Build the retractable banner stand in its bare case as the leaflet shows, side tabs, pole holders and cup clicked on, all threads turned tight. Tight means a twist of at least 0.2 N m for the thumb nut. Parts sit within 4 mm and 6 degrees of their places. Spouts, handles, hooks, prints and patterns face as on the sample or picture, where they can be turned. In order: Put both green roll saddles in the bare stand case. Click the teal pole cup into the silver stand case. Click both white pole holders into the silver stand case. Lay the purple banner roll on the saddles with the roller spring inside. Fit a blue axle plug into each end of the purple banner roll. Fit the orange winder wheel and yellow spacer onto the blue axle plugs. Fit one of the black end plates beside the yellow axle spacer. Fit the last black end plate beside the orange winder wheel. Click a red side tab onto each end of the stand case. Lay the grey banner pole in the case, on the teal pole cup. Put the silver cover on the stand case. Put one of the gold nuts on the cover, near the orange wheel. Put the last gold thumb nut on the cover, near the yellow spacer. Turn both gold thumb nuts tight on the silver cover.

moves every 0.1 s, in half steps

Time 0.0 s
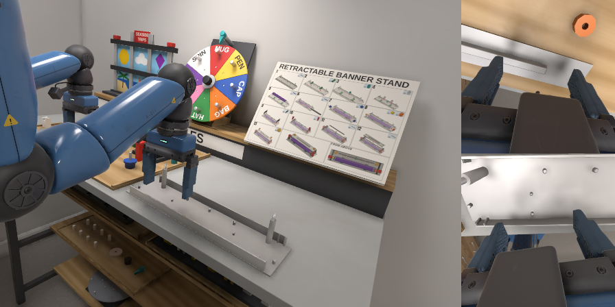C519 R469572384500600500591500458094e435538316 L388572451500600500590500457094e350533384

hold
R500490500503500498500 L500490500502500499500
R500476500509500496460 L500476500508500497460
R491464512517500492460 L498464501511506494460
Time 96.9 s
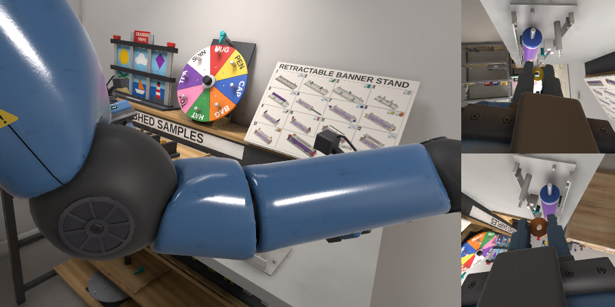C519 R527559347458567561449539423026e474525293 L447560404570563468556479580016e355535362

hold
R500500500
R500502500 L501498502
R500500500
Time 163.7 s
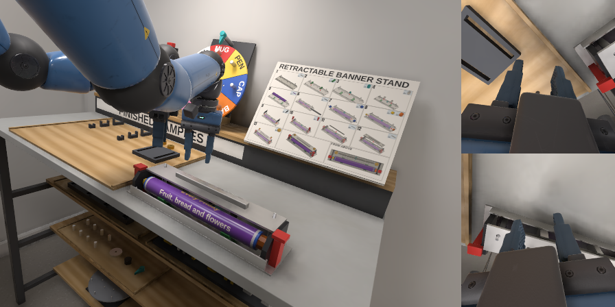C519 R482563413500600499600500494042e464508335 L452563435500600499505499400042e400514375

B503505500
B507511500
L498502501500498500500 B511518500
L496504505 B516524500
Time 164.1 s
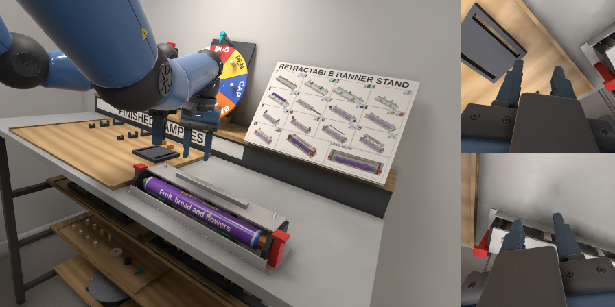C519 R480563415500600500600500494042e462508340 L450563437500600500506500400042e397514380

B520531500
B523537501
B525540500
R498500501 B528543500
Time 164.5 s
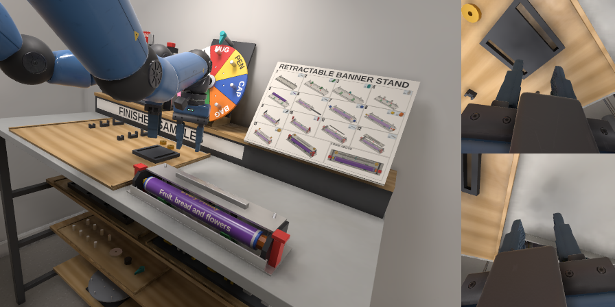C519 R472563434500600500600500495042e454508357 L442563457500600500506500400042e390514397

B529545500
B529546500
B529545500
B528544500
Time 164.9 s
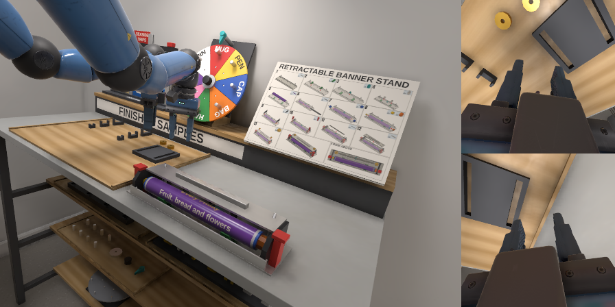C519 R462563456500600499600500495042e444508379 L432563479500600500506500400042e380514419

B526541501
B523538501
B520533500
B517527499
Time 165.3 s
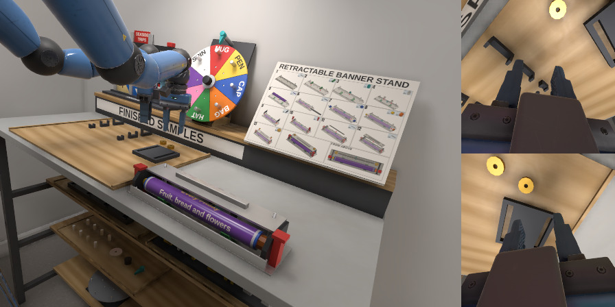C519 R454564475500600499600500495042e436508397 L423564498500600499506499400042e372514437

B514520500
B509513501
B504506500
hold
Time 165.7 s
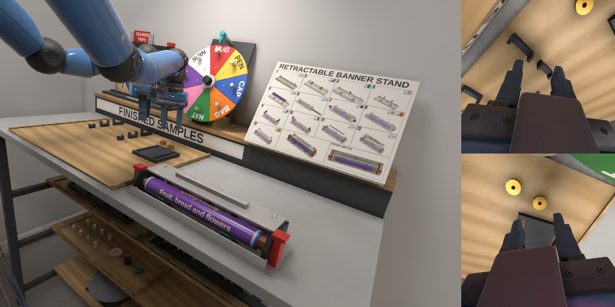C519 R450564483500600499600500495042e433508404 L420564505500600499507499400042e369514445

hold
hold
hold
hold
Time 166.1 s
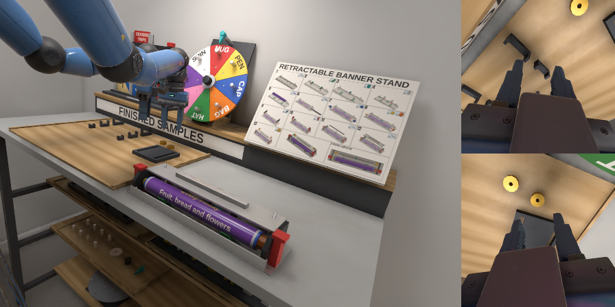C519 R451563481500600500600500495042e433508404 L421563503500600500506500400042e369514444

R499516506
R502534506500498500500
R504548505
R504558505500498500500
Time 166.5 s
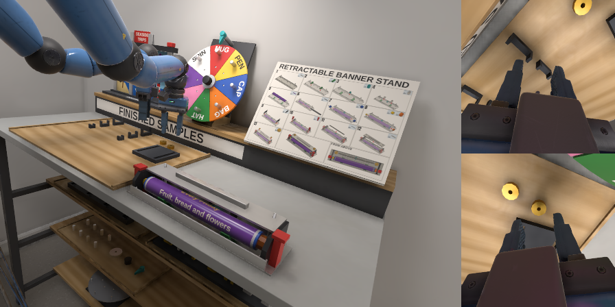C519 R451569483500600499600500495042e433507405 L420564505500600499506499400042e369514444

R501556502
R500546503503498500494
R498534501
R500522500
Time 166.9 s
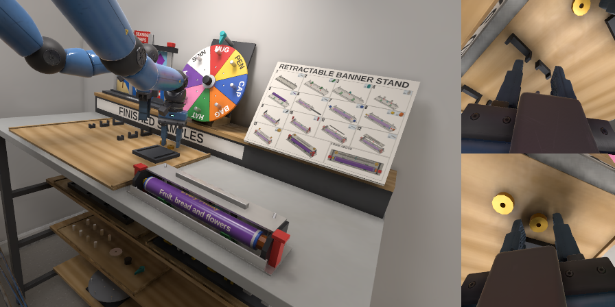C519 R451581483500600500600500497036e434504407 L421563504500600500506500400042e369514444

hold
hold
R499498498500500500477
R499500498
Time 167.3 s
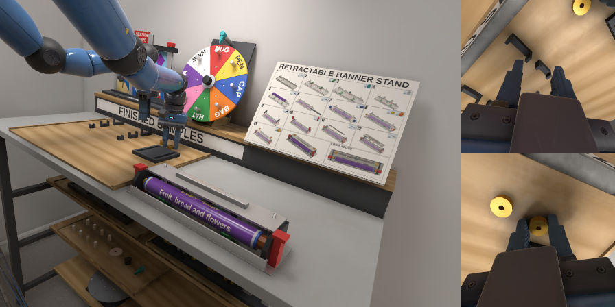C519 R451582483500600500600500497025e434504408 L421563504500600500506500400042e369514444

R500500500
hold
hold
hold
R500480500
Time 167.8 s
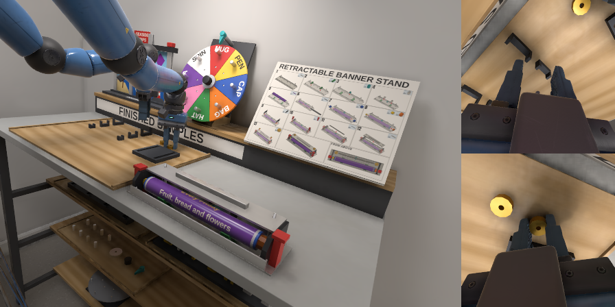C519 R451582483500600500600500497023e434504408 L421563504500600500506500400042e369514444

R500458500
R500438500
R502428493 L500498497
R520434473500504500500 L505498496
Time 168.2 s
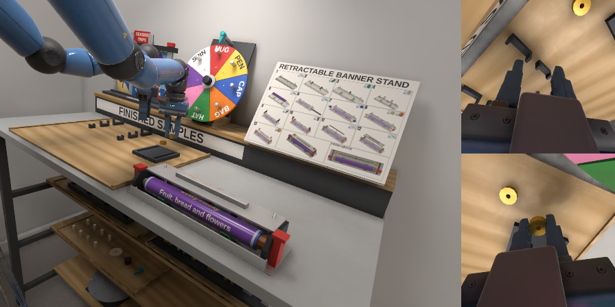C519 R452570483500600500600500497023e434507405 L421563504500600500506500400042e369514444

R541454449500510500500 L510500493
R557476429500512500500 L514500489
R565494421500512497500 L518500487
R570502420500514497500 L519498488
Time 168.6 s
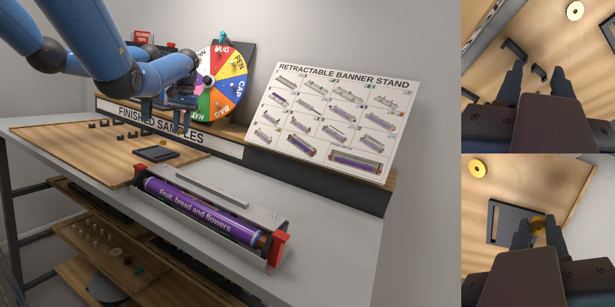C519 R463563469501600501599499489023e437517393 L423564502500600500506500400042e370514444

R571500421500514500500 L517498490
R572500423498514501500 L514500489
R572500426498514501500 L514500489
R573500427500512500500 L517500490
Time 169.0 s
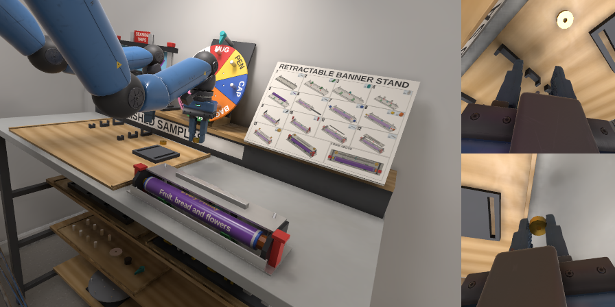C519 R479563452500600501598500478023e442523382 L427563500500600500506500400042e372513443

R575500426499514498500 L519500488
R575500426497514500500 L518500487
R574498429498514501500 L516500488
R573500427500514500500 L516500488
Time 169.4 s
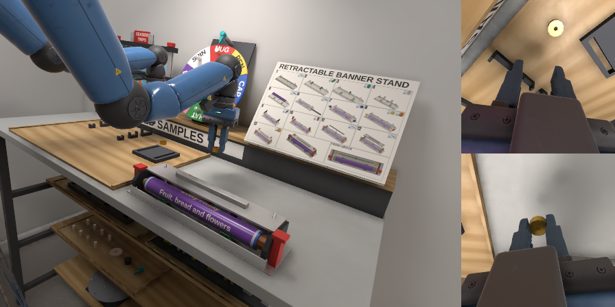C519 R493563437500600501595500469023e447526374 L431564497500600500506500400042e374512442

R572500426499512498500 L517498490
R573498425499512498500 L517498490
R573498425500514500500 L516500488
R572500426500514500500 L516500488
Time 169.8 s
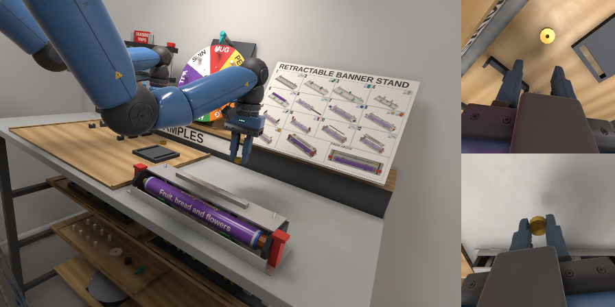C519 R511563418500600501591500458023e453526368 L435564495500600500506500400042e376512441

R572498426499514498500 L517500490
R572498426499514498500 L517500490
R571500429498512501500 L514500489
R568498431498512501500 L514500489
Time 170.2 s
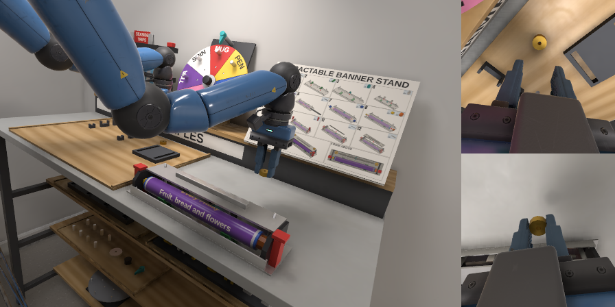C519 R527563402500600500586500449023e460524362 L438564492500600500506500400042e378510441

R563498437499512498500 L516500491
R548498451499510498500 L512498493
R532498469 L506498495
R514498485500502500500
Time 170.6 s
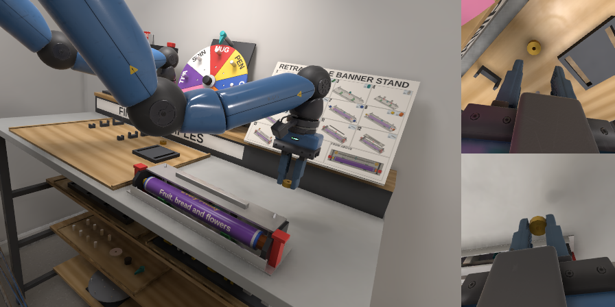C519 R538563391500600500582500443023e466522359 L441564491500600500506500400042e380510440

hold
R498498501
hold
hold
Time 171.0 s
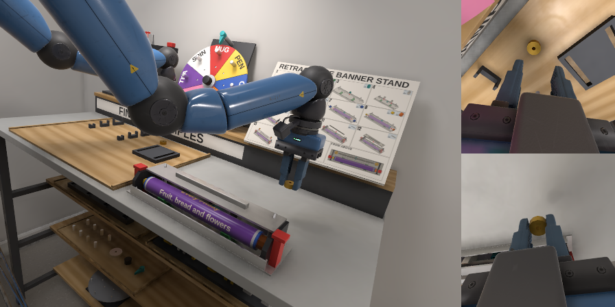C519 R538563390500600500582500443023e467521359 L441564491500600500506500400042e380510440

hold
R500500497 L500500497
L502500496
R500498497
